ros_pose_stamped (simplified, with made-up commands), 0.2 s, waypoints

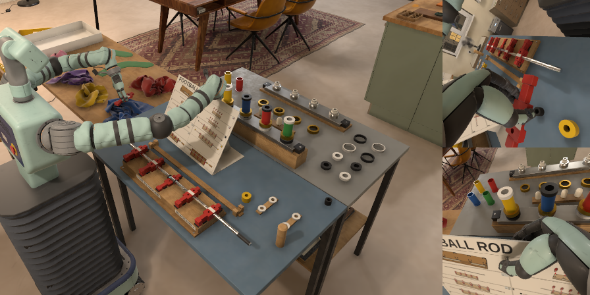R 677 -236 230, -14 78 -61, 88 -18 -43, 31, tips 14 18 104, 18 61 106, 3 63 105. L 455 111 170, 18 0 -98, 25 97 5, 24, tips 19 -21 105, 17 -56 105, 3 -58 105. Base. Camera -236 -1272 1089, 54 55 -64, 72 -69 0
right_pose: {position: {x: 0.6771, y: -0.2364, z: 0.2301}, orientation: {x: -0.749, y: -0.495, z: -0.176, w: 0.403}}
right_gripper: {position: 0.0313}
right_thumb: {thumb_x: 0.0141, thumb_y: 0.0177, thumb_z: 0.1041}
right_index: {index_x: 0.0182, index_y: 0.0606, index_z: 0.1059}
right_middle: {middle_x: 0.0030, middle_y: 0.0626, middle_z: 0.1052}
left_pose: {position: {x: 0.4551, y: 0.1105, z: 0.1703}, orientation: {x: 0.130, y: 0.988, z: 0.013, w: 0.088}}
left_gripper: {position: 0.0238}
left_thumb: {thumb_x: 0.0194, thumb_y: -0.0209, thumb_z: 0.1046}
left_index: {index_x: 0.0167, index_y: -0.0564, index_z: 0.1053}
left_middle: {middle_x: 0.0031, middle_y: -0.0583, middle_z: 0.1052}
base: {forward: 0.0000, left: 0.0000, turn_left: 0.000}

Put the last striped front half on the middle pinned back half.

right_pose: {position: {x: 0.6768, y: -0.2366, z: 0.2304}, orientation: {x: -0.749, y: -0.495, z: -0.177, w: 0.403}}
right_gripper: {position: 0.0490}
right_thumb: {thumb_x: 0.0131, thumb_y: 0.0087, thumb_z: 0.1041}
right_index: {index_x: 0.0177, index_y: 0.0692, index_z: 0.1048}
right_middle: {middle_x: 0.0030, middle_y: 0.0706, middle_z: 0.1052}
left_pose: {position: {x: 0.4549, y: 0.1104, z: 0.1704}, orientation: {x: 0.130, y: 0.988, z: 0.013, w: 0.088}}
left_gripper: {position: 0.0088}
left_thumb: {thumb_x: 0.0190, thumb_y: -0.0313, thumb_z: 0.1024}
left_index: {index_x: 0.0167, index_y: -0.0502, index_z: 0.1039}
left_middle: {middle_x: 0.0034, middle_y: -0.0539, middle_z: 0.1041}
base: {forward: -0.0001, left: -0.0001, turn_left: 0.000}
